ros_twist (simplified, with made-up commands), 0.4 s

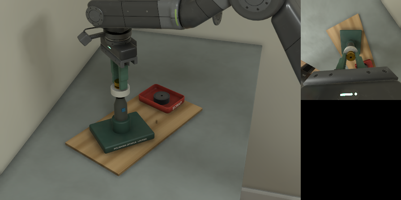R 682 -197 184, 0 0 -100, 71 -70 0, 28. Camera 356 798 828, 20 -81 -56, -97 -24 0

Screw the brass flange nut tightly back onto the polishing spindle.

twist: {linear: {x: 0.000, y: 0.001, z: 0.000}, angular: {x: 0.01, y: 0.00, z: -1.68}}
gripper: {position: 0.000}
